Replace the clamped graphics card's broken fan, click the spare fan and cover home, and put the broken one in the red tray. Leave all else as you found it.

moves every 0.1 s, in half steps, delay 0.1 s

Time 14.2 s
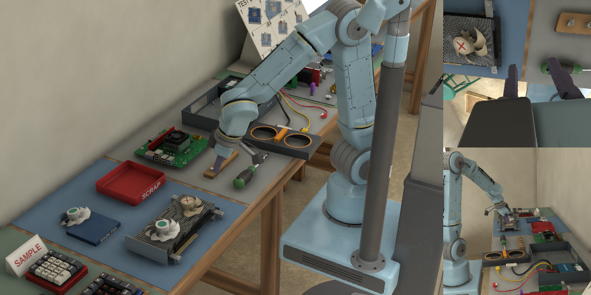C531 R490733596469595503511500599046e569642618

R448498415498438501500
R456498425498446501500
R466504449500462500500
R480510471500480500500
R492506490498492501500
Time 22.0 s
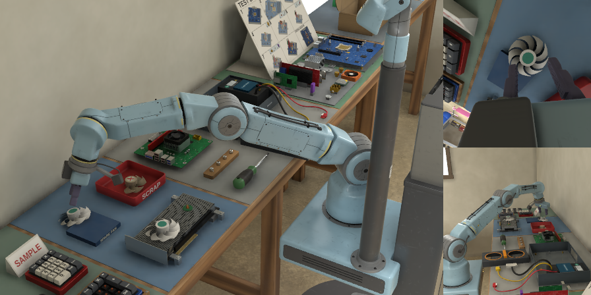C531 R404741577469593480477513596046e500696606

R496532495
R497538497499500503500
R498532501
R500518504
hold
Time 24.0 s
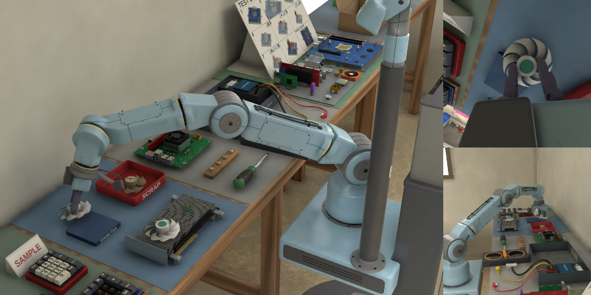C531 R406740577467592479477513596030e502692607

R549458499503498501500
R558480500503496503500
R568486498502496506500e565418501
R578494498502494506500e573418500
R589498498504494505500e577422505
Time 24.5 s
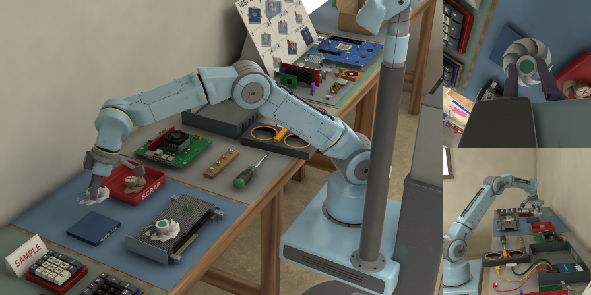C531 R422734576465591480473511596030e517671608

R599500501504494505500
R606500498505494507500
R608500498505494507500
R610500497504494505500
R610500497504492505500
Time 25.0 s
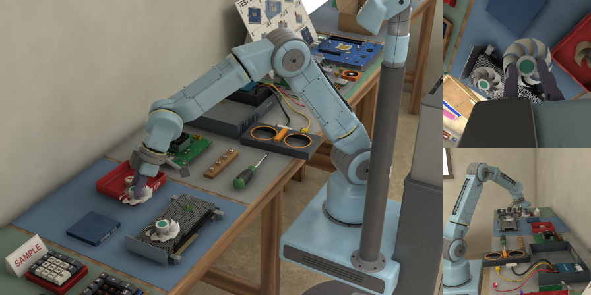C531 R450733576460590481467505594030e541653610

R608502498505492507500
R602502498503494507500
R592506499502494506500
R562514500
R530522499503498501500
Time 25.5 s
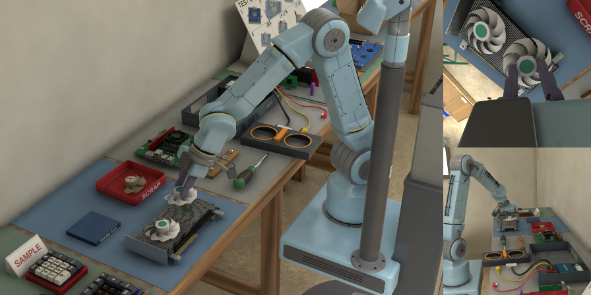C531 R476735576455587481462501592030e560644613

R510518498
hold
hold
hold
R498508501
R498516501
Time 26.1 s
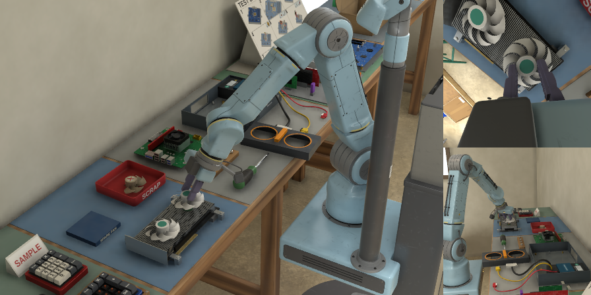C531 R477737576455587481461500592030e560645613

R500522500
R500524500
R500526500
R500526500
R500528500
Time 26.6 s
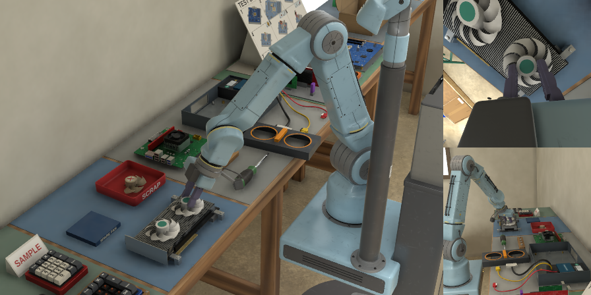C531 R477742576455587481461500592030e557645611

R500538500
R500540500
R500540500
R500530500
R500516500
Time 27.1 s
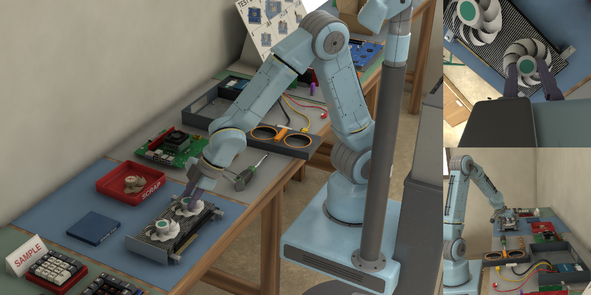C531 R477743576452586481461499592030e557645611

R500506500
R500498500500500494500
R500496500
hold
hold
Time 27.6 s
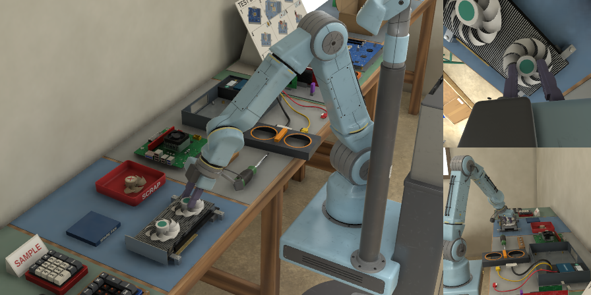C531 R477743576455588482462500592030e557646611

R500500500500500500500
hold
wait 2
R500500500500500500514
hold
hold
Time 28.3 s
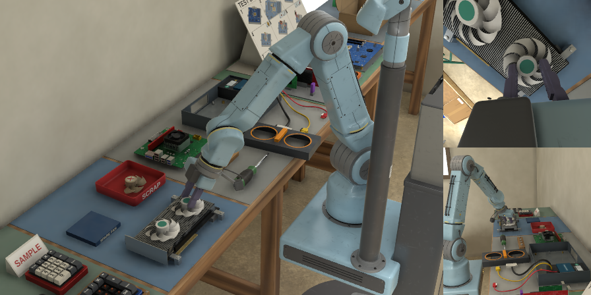C531 R477742576455588482461500592045e557646611

hold
R500498500
R501492497
R503480497
R504466500499502498500
R509462514497510499500
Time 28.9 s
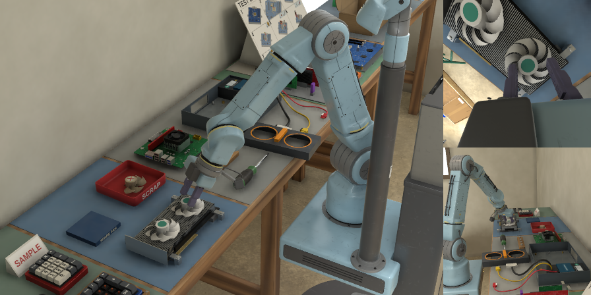C531 R477739575455588482462500592044e560645612

R520472535497526499500
R533482558497542497500
R544494577496554495500
R550500588496562495500
R554502593496566495500
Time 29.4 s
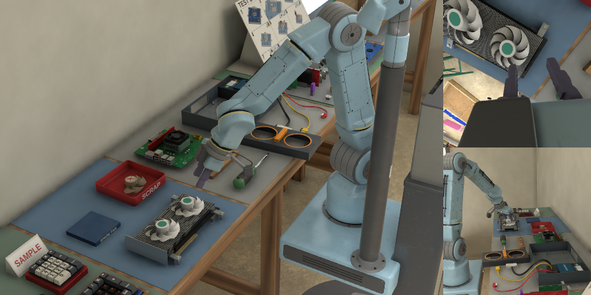C531 R485734590454588495496504600044e572641617

R556500592496566495500
R556502592495566493500
R557502594495566493482
R557502594496566495500
R559502593496566495500
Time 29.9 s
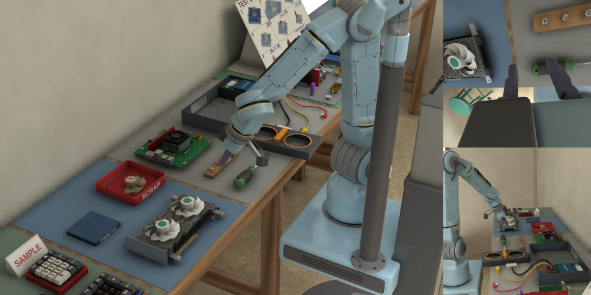C531 R500734615462591517555507583039e584639627

R558502591495566493500
R560502591495568493500
R559502589495568493500
R559504589495566493500
R559504589496564495500
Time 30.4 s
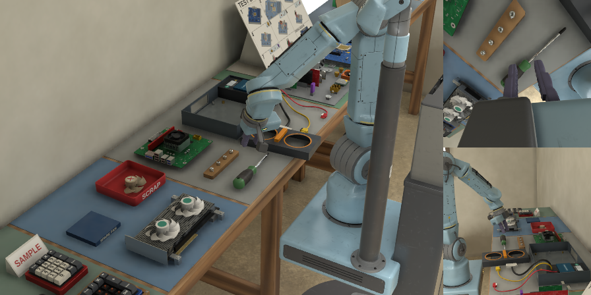C531 R516734640482594530593506535026e592640633

R559502589496566495500e518504513
R559500589495568493500
R556502581495564493500
R552502575496558495500
R542504561497548497500
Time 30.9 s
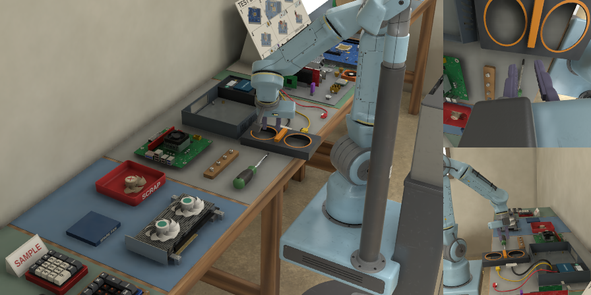C531 R530735661504595530598502480026e594640634

R528510539499530496500
R514514520499516498500
hold
R501502502
hold
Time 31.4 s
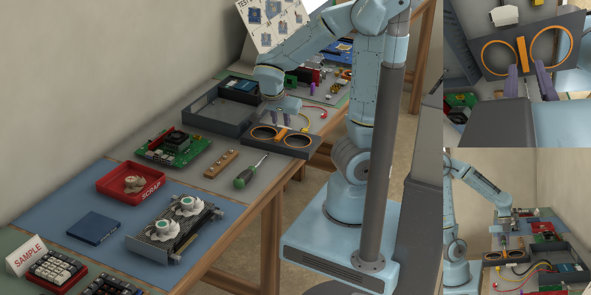C531 R537737671513596526590500455026e591640633

hold
R500510500
R501524502
R503540503
R506548504500498500500
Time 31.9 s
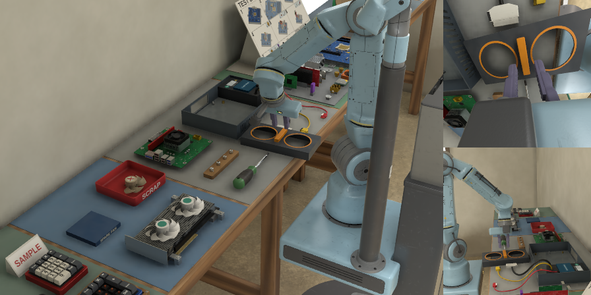C531 R537741671513596526590500456026e589640633

R507536502
R506520498
hold
R500502500
hold
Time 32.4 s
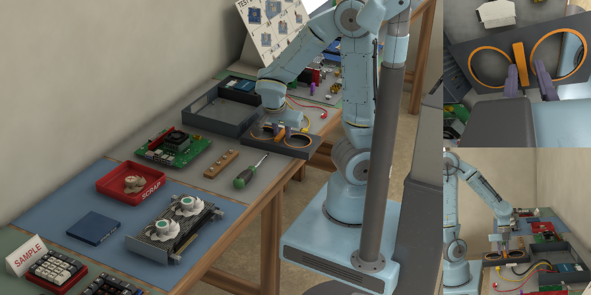C531 R538748672513596526590500456026e581640631

R500500500500500500474
hold
hold
hold
hold
hold
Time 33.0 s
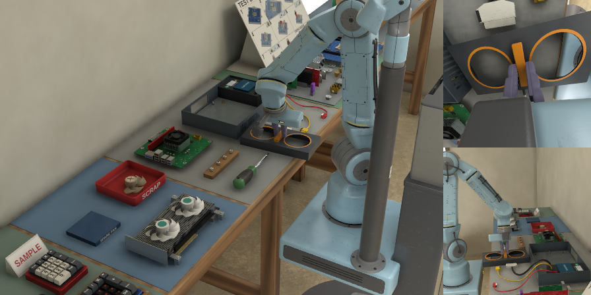C531 R538748671513596526590500456013e581640631

hold
hold
R500492500
R500478500
R500454500
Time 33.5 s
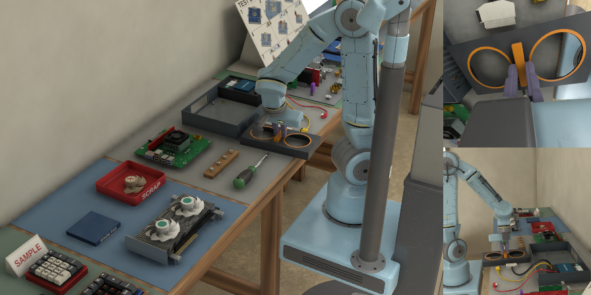C531 R538747671513596526590500456013e584640632

R499426498
R491420486500494500500e572504520
R474436465500484500500e547504516
R457460442500476500500e514502508
R445482422500468500500
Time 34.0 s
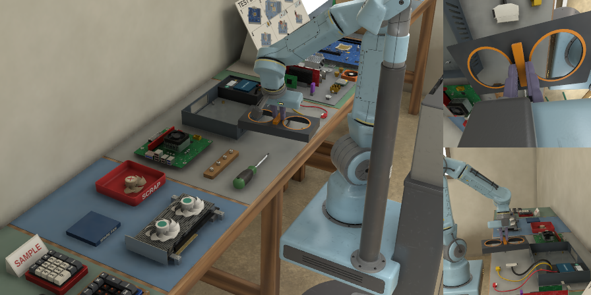C531 R534729666510596527593500464013e598640636

R439496412500464500500
R438500410500462500500
R438502410500462500500
R436502409498462501500
R436500409498462501500
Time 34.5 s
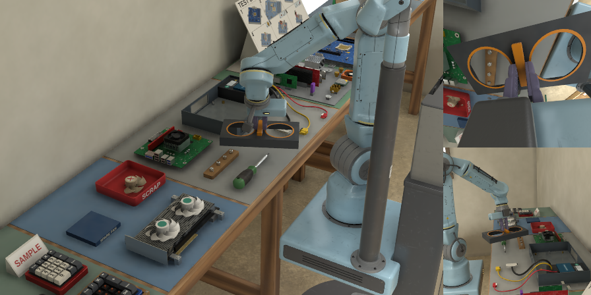C531 R518728642501595530600500497013e587640630

R438500410500462500500
R438500410500462500500
R436500409498462501500
R436500411498462501500
R438500410500462500500
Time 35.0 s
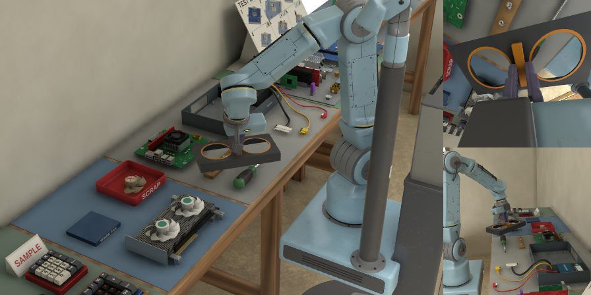C531 R501728617491596528595500532013e574641620

R438500410500462500500
R438500410500464500500e454516451
R438500410498464501500e453518449
R437500406499462503500
R436500411499462503500
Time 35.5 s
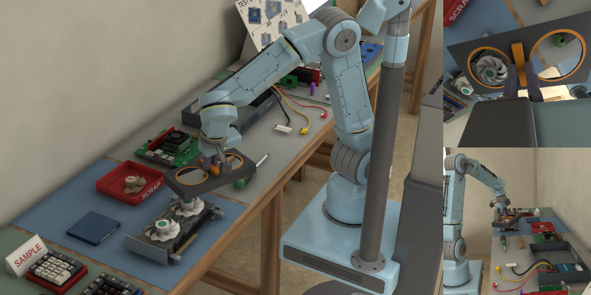C531 R484728592482596523578499563013e561645607

R438500410500462500500
R440504416500466500500
R445512422500468500500
R462520444498476501500
R480528471498488501500
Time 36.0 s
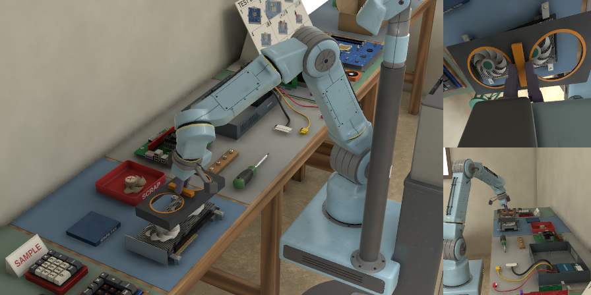C531 R469730568476596516553499585013e548653597

R493524492
hold
hold
hold
R501500502
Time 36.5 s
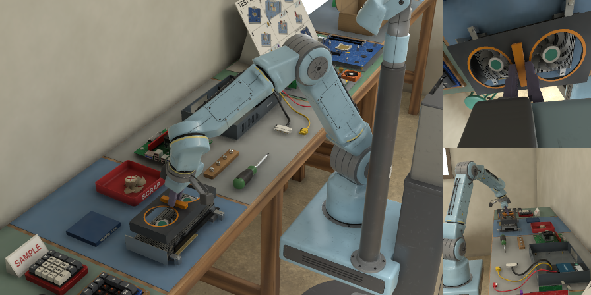C531 R468734566475596514551500586013e546654596

hold
R500502500
R500512500501498502500
R501526502503498501500
R501532502
R500532500
R500530500
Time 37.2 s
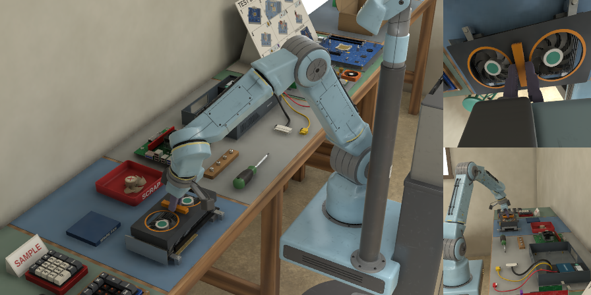C531 R468739566475595515550499587013e545655594

R500526500
R500530500
R500540500
R501542502
hold
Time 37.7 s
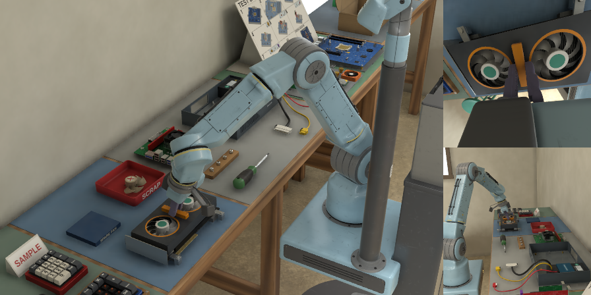C531 R468741566473595515550500587013e544655594

R501530502
R501518502
R501506502
R501498502
R500496500
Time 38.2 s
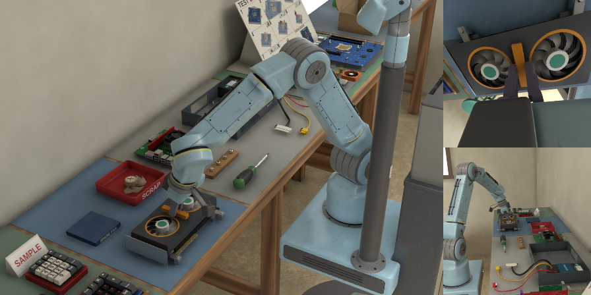C531 R468741566473595516550500587013e545656594

hold
hold
R500500500500500500500
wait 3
R500500500500500500517
hold
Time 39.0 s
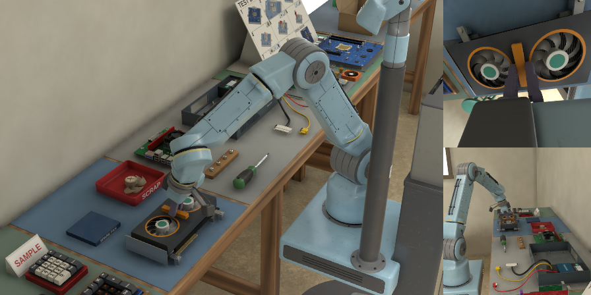C531 R468741566474595516550500587013e544655594

hold
hold
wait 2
R500498500
R499492498
R499484496499500498500
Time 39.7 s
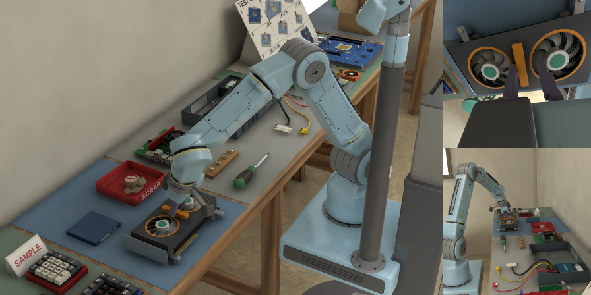C531 R467741566474595516550500587030e545655594

R499474496
R501460497500500500540
R511440494500500500540
R515430490500500500540
R517430489500500500536
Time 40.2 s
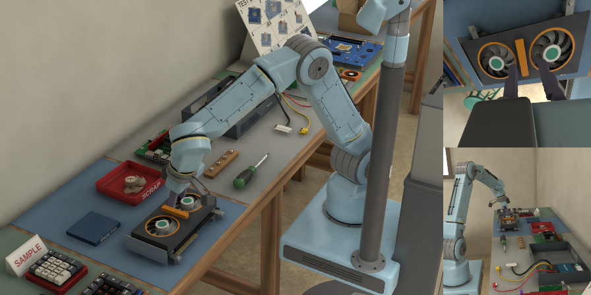C531 R469730565475595515550499587042e549653597

R515440490
R512460491
R507478495
hold
hold
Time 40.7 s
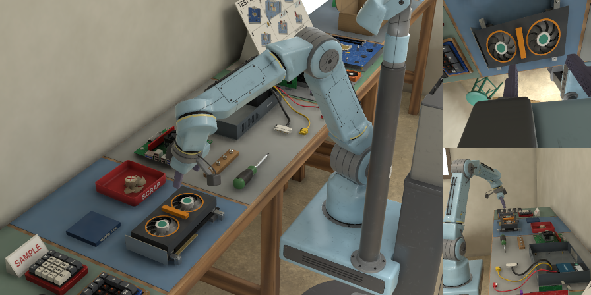C531 R472718563474595515550499587072e552651598

hold
hold
hold
hold
hold
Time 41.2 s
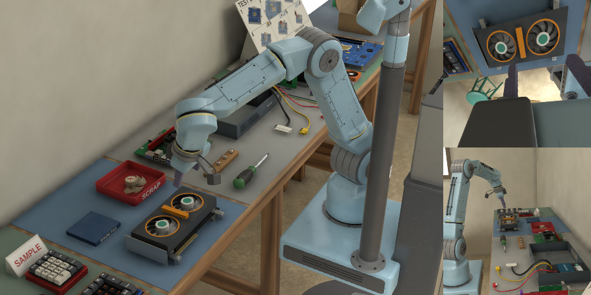C531 R472718563474595515550499587072e552651598

hold
hold
hold
hold
hold
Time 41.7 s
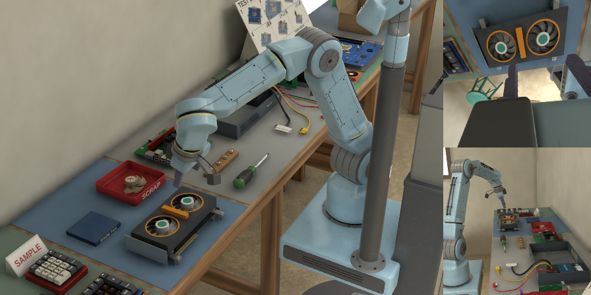C531 R472718563474595515550499587072e552651598

done
